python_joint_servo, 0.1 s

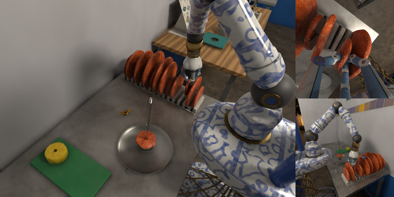R joints -3 43 -44 120 37 41 116, 344 -215 150, -17 0 -99, -98 2 17, 5, tips 0 -17 146, 5 4 146, -5 4 146. Torso joints 591. Base. Camera 173 558 767, 33 -62 -71, -85 -53 7
arm.servo_j([-0.060, 0.751, -0.776, 2.102, 0.638, 0.717, 2.016])
arm.gripper.move(0.005)
arm.move_thumb(0.000, -0.017, 0.146)
arm.move_index(0.005, 0.004, 0.146)
arm.move_middle(-0.005, 0.004, 0.146)
torso.move(0.591)
base.move(0.000, 0.000, 0.000)

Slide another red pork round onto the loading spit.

arm.servo_j([-0.200, 0.635, -0.898, 2.128, 0.532, 0.818, 2.117])
arm.gripper.move(0.013)
arm.move_thumb(0.000, 0.004, 0.135)
arm.move_index(-0.018, -0.011, 0.127)
arm.move_middle(0.017, -0.010, 0.127)
